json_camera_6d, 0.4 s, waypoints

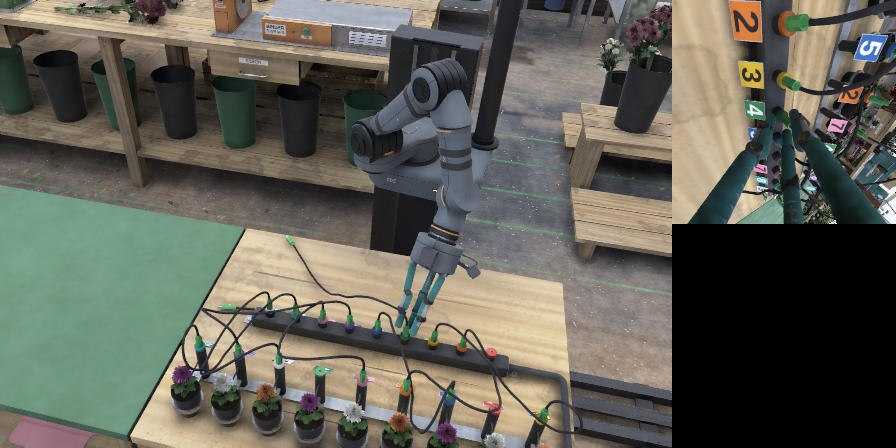R 158 219 1294, -34 93 15, 54 32 -78, 26. Base. Camera 1861, 2 -78 -63
{"arm": {"position": [0.158, 0.219, 1.294], "rotation": [0.773, 0.183, 0.608, 0.538, 0.320, -0.780], "gripper": 0.026}, "base": [0.000, 0.000, 0.000]}

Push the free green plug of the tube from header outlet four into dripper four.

{"arm": {"position": [0.162, 0.181, 1.293], "rotation": [0.762, 0.140, 0.632, 0.558, 0.353, -0.751], "gripper": 0.026}, "base": [0.000, 0.000, 0.000]}
